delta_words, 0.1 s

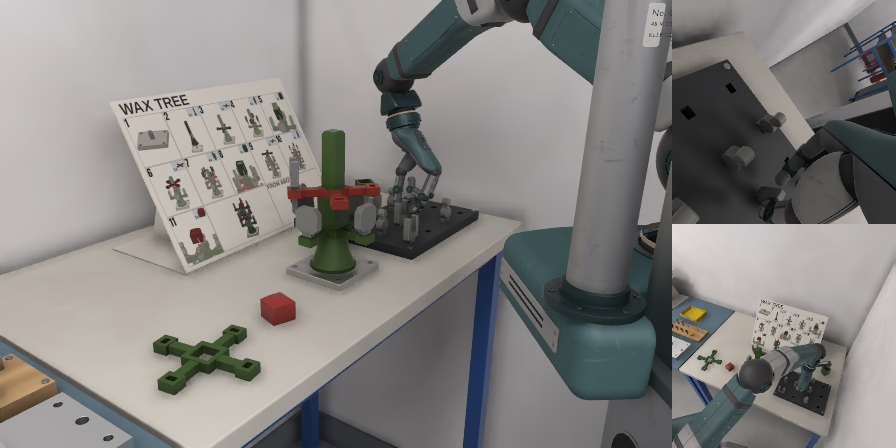R 136 361 1132, -33 94 -1, 77 27 -58, 10, tips 16 29 125, 15 65 125, 6 44 74. Base. Camera 1220, 0 34 94, 100 -1 0

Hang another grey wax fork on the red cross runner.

R right 0 tipaway 0 close 8t499506500i500495500m500500500 B500500500
